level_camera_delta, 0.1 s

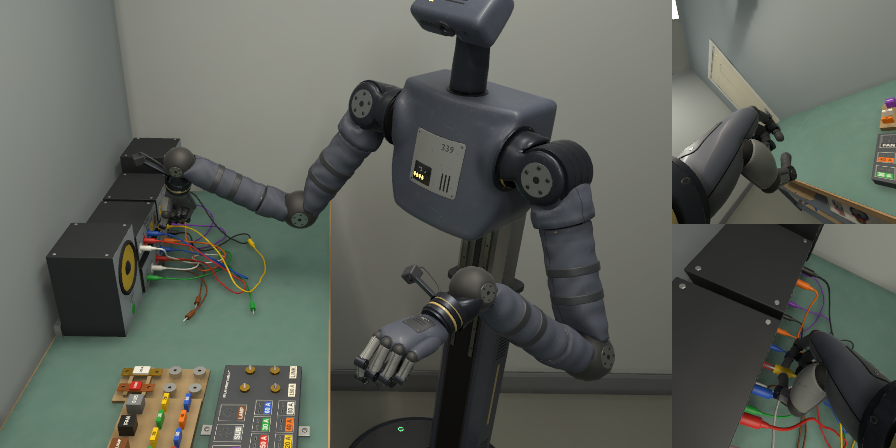R -418 815 1427, -29 90 -31, 5 34 94, 1, tips 18 35 106, 19 56 108, 6 45 63, -10 43 55, -22 42 51. L 66 665 710, -44 82 -37, 63 57 53, 9, tips 18 -30 106, 18 -65 108, 7 -43 74, -10 -40 66, -21 -39 59. Base. Camera 929, 1 48 88, 100 -2 0

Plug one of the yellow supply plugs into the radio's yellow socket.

R500497501500500500499t502507497i501492496m500500499r500500500l501500501 L500500500t500500500i500500500m500500500r500500499l500500500 B500500500
